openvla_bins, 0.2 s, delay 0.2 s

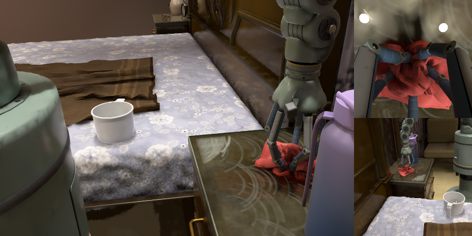R 241 97 677, 4 90 43, -13 -42 90, 12, tips 0 -11 190, 12 -4 190, 8 11 190, -7 9 190, -15 -5 189. Camera 491, -4 -90 -43

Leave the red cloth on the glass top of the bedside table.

129 128 129 128 128 128 76 128 128 128 128 128 128 128 128 128 128 128 128 128 128 128
